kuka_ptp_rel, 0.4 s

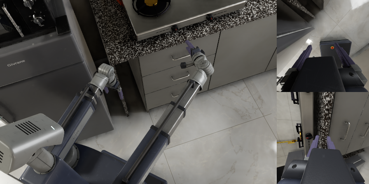R joints 7 119 119 60 -55 18, 839 -99 299, 65 64 -41, -29 -29 -91, 28. L joints 0 11 18 0 -90 0, 479 170 159, 0 0 -100, 0 -100 0, 80. Torso joints 499. Camera -94 -434 1635, 38 29 -88, 46 -88 -9

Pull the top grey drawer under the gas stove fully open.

SET_torso({t1 -39.9})
